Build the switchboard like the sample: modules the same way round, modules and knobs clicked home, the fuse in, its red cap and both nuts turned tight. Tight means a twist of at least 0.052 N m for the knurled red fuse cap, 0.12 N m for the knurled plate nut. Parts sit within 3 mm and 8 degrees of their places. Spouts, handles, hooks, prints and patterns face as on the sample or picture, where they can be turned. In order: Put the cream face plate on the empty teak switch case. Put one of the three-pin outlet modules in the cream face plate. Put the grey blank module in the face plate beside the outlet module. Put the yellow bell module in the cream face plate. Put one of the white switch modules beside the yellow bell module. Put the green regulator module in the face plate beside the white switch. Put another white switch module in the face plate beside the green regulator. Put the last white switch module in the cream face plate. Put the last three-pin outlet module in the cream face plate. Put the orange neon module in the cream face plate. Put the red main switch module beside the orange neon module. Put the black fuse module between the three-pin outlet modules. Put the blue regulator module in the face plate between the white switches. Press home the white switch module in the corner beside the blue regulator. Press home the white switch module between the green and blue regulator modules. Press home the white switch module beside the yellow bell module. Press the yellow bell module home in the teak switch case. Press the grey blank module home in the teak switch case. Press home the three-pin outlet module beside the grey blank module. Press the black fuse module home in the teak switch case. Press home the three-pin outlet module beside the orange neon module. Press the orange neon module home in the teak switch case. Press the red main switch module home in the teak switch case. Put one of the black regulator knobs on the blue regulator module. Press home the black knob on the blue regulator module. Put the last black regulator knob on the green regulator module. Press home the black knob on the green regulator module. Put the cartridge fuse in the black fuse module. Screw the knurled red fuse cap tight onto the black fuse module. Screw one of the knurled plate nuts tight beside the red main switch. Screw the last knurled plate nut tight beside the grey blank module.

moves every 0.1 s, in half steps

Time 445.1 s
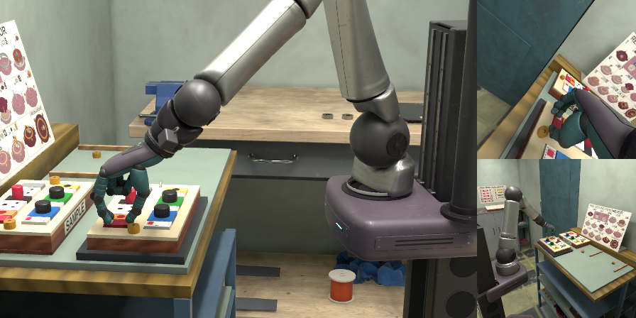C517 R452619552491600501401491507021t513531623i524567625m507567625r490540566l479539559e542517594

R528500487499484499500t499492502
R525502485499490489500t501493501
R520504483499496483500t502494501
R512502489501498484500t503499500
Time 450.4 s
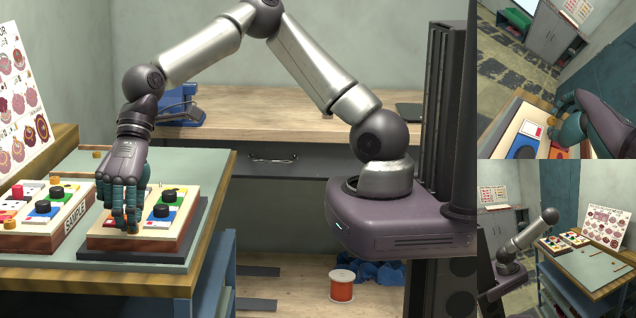C517 R457619549500600500481500402022t515529624i524567625m507566625r490540566l479539559e513543643

R503510500500470500500t500504500m500495500r501500500
R503506500t500502500i500496500m500495500r500500501l500500501
Rt500503500i500496500m500495500r499500500
Rt500503500i500496500m499500500
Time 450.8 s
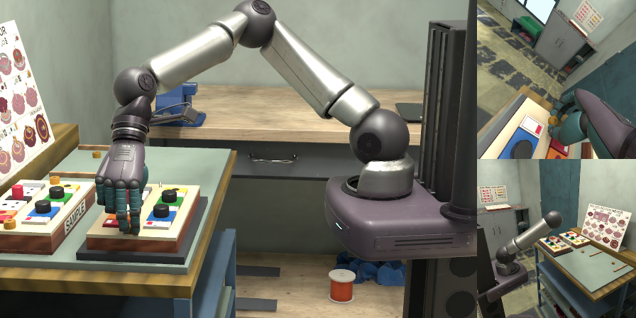C517 R457620549500600500491500400015t515532624i524562625m507561626r490540566l479539560e509548645

Rt500503500i500501500m500501500
Rt500504499i499498499m500497499
Rt501512496i499493498m500491497r500500497l501500497
Rt502516494i498490497m499489496
Rr500500497
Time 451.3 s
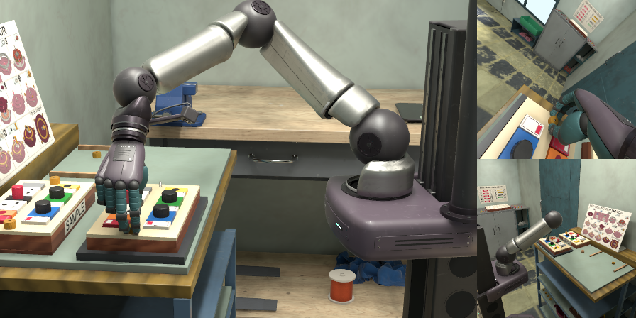C517 R457621549500600500491500400011t515535624i524561625m506560625r490540564l479539557e509548644

R501500501500502500500t502516494i498490497m499490496r500500497l501500497
R501500501500514500500m500491496
R501498501500532500500t501515495i499491497r500500497
R501498501500558500500m500492497r500501497l500500498
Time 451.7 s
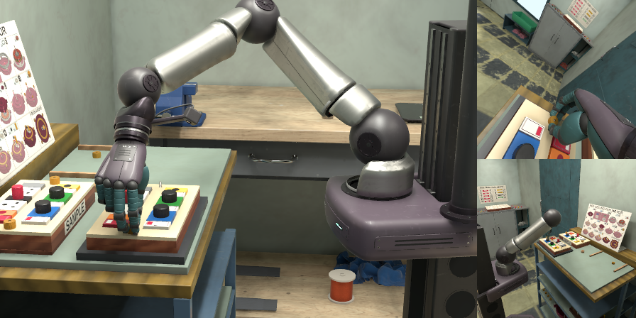C517 R457621549500600500480500402010t516534624i524561625m506559625r490540561l479539555e511546644

R503500500500580500500t501517494i499491497l500500498
R504500501500594500500t501519493i498490497m500490496r500501497l500500498
R504502501501598501500t500516495i498492498m500492497l500501498
R503500500501594501500t501518493i498491497m500491496r500501498
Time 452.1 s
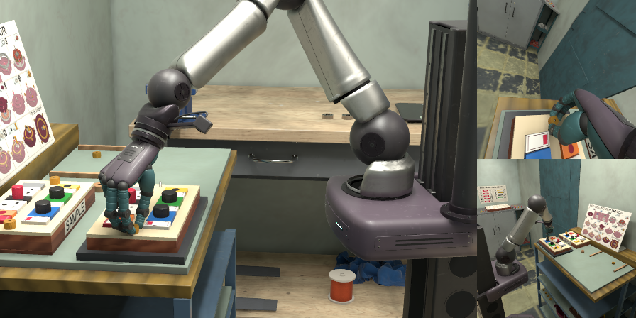C517 R457621549501600501433501426010t515534624i524560625m506559625r490541557l479540552e525527629

R501500501499586501500t501520492i498490496m500490495e588432358
R501498501499580501500t502523491i498489496m500489495r500501499l500501499
R501498501499576501500r500501499
R501498501501576501500t503523491l500501499
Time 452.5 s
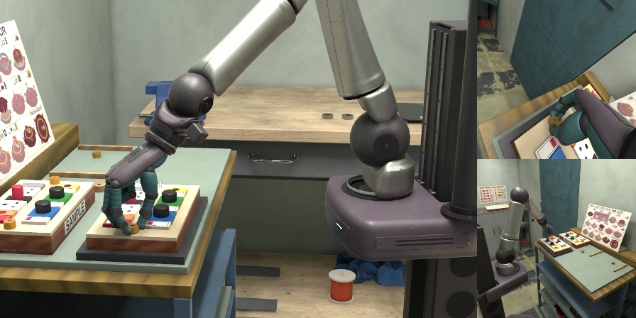C517 R457621548501600500406500465010t513534624i524559625m507560625r490542556l478541551e538518606

R501498501501582501500t504523491m499488495r499501499e530496419
R500498503501590501500
R500498503500598503500
R500498503500602503500t507523491m498487494
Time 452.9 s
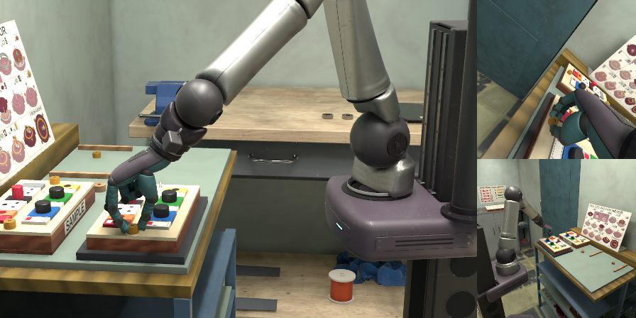C517 R457621548500600500401500516010t511534623i524559625m507560625r490543556l478542551e542518593

R500498503501604501500
R500498503500604500500
R500498503500602500500
R502498504500602500500t509524491
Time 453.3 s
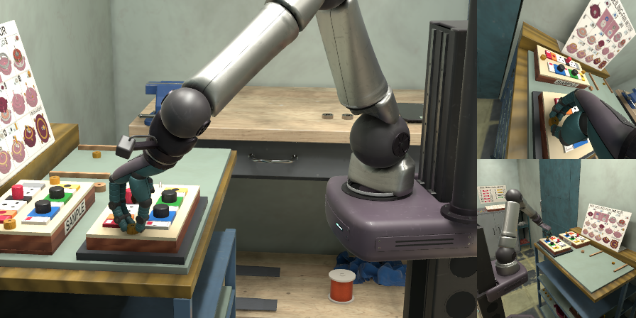C517 R457621548500600500428500569008t509535623i524557624m505559625r489543556l478542551e537522582

R502498504500602500500
R502498504500604500500t513524491i498494498
R502498504500590500500e448548459
R502498504500568500500t516524491
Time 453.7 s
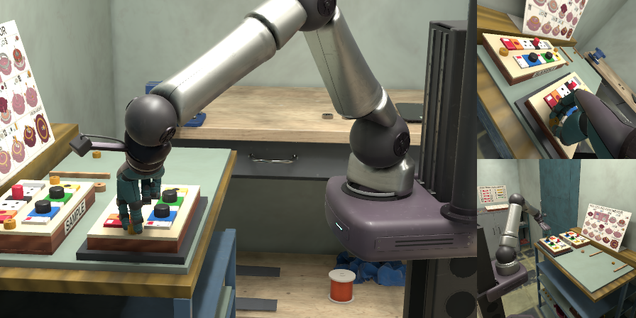C517 R456621548499600501476499597007t506536623i523555624m505560625r489543556l478542551e530530573

R502498504499548499500t517524490m500486493
R503498506499540499500t519524491
R503498503500494500500
Rt520524490m499485492
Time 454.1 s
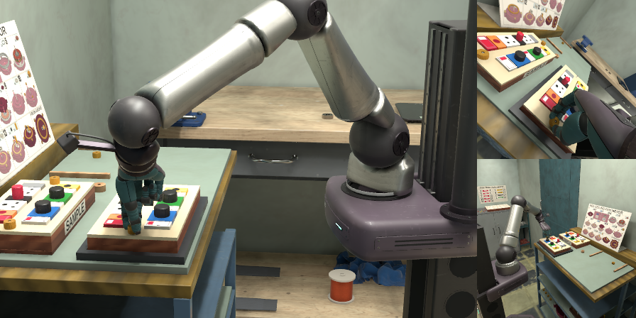C517 R456621548499600501488499599007t507536623i523555624m506561625r489543556l478542551e526534571

hold
hold
Rt520524490i498494497
Rt514517494i498495498m500489495
R503496506497496497500t504505499i499499500m500497499
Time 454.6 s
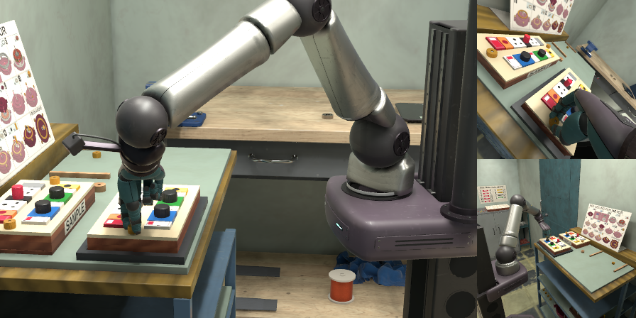C517 R457621548499600501483499599008t508536623i524556624m506561625r489543556l478542551e528532571

R503494506497492497500t500499500i500501500m500501500
R505492507497486497500t500497500i500504500m499503500
R506488505497486497500t502495500i500506500m500505500
R504484504499486499500t506492501i500511501m500506500r500499502l500499501
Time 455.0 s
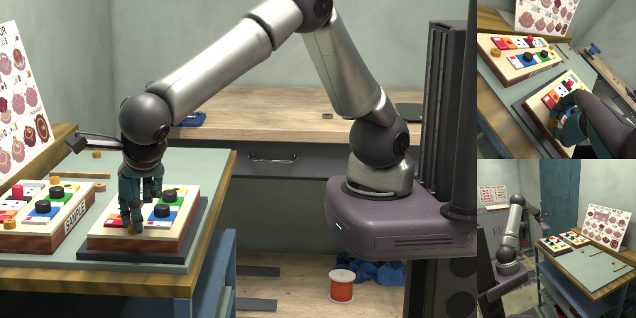C517 R457620549500600500477500597015t507531623i524560624m506564625r489543556l478542551e529531573

R501484501499490499500t507493501i500509501m501504500r500498506l501498505
R500480500t505497501i500505501r500499504l501499504
R499472507t503499500i500502500r500499507l501499506
R494460524499496501500
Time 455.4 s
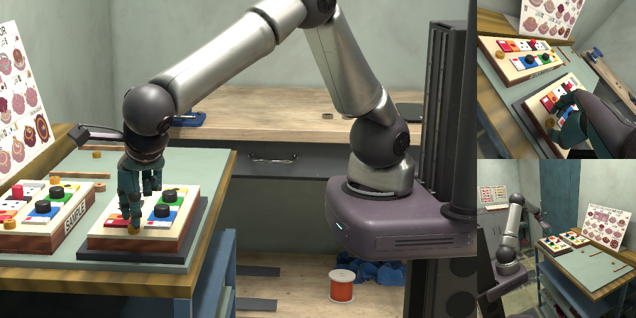C517 R457617549500600500473500596027t514526624i524568625m506568625r490541561l478540555e530529574

R490456547499492501500t501500500r500499505l500499504
R481466577500486500500l500500502
R473480602500482500500
R468492619500480500500
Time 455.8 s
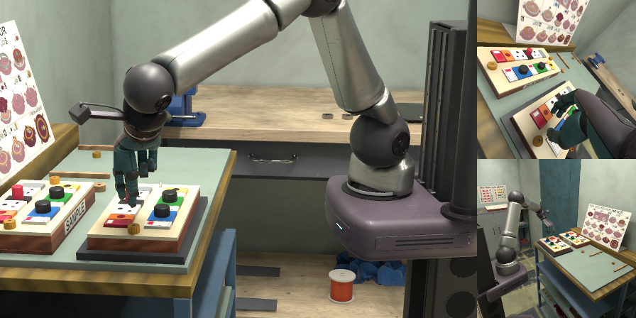C517 R454611559500600500466501594027t515526624i524568625m507568625r490540566l478539559e533525581

R465496628500480500500
R464498632500478500500
R464498632500478500500
R464498632500478500500
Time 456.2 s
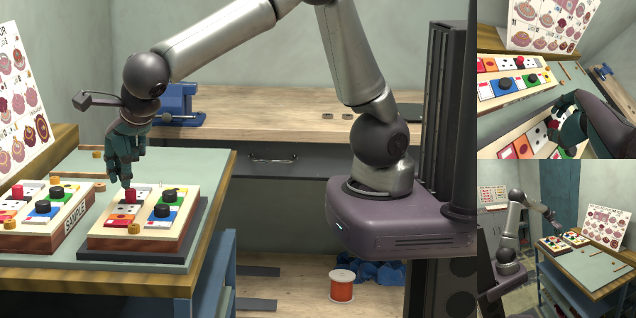C517 R447611581501600499455501589027t515526624i524568625m507568625r490540566l478539559e536521590

R464498632500478500500
R464498632500478500500
R464498632500478503500
R466498633500478503500e495496550
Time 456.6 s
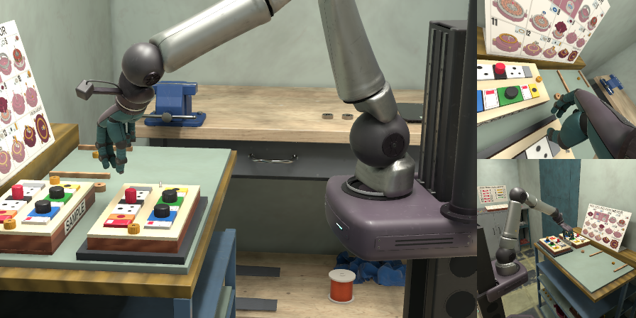C517 R441611603501600499443501582027t515526624i524568625m507568625r490540566l478539559e536519597

R466498631501478501500
R466498631500478500500
R464498632500478500500
R464498632499478501500
